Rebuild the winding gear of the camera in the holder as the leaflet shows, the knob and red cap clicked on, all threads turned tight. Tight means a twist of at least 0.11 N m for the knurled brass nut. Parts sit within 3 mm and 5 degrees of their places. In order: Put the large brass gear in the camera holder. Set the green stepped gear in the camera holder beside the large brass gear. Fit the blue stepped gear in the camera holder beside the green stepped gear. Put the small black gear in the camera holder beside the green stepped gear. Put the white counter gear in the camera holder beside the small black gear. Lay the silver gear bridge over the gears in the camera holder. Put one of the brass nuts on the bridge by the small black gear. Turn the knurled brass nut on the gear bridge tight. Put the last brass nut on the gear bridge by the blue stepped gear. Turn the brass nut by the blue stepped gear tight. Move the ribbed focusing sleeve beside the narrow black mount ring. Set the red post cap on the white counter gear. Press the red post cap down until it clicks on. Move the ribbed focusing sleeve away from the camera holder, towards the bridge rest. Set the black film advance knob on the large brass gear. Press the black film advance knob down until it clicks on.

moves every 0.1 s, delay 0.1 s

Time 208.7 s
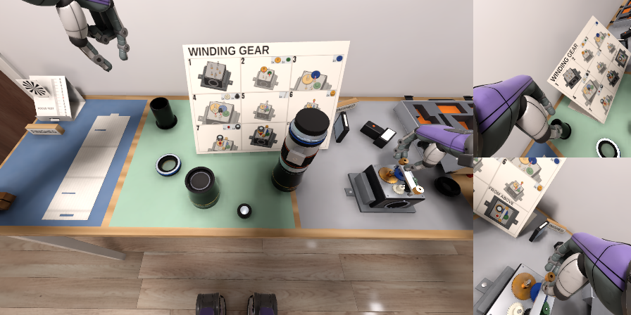C557 R605602316500600499485501599019t515530624i524563625m506564625r490540566e629523227 L447550336500600500451500413011t515472624i515435626m506456574r490460566e384519262 E500557

R501500501501471500500
R500501500500470500500
R500500500500467500500
R499499500500463501500
R499500500500460501500
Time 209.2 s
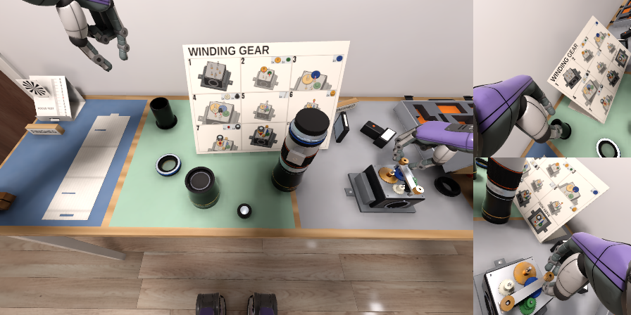C557 R605602316500600500427500568019t515530624i524563625m506564625r490540566e630526233 L447550336500600500451500413011t515472624i515435626m506456574r490460566e384519262 E500557

R499500501500454500500
R500500501500447500500
R500500501500443500500e490518547
R500500500500443499500
R500499500500444499500
